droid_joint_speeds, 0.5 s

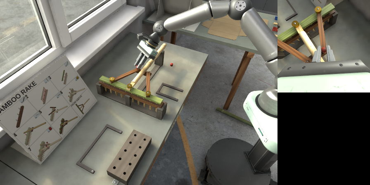R joints 61 54 47 78 -8 39 -57, 672 -286 142, 54 27 -80, 44 -90 0, 16. Torso joints 475. Camera 743 625 878, -6 -69 -72, -100 8 0

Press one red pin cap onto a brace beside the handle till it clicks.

[-0.01, 0.03, -0.01, 0.01, -0.01, -0.03, -0.01, 1.00, -0.001]
